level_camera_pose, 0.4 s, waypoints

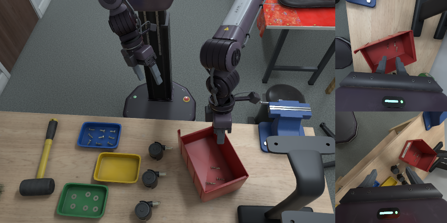R -91 699 597, 30 91 -29, 72 -41 -56, 83. L 130 731 388, 6 97 -22, -5 -22 -97, 26. Camera 936, -3 83 55, 100 4 0
R477675399530591471572459444083 L532683347506597478495478403026

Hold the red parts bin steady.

R484679392540582460548444432075
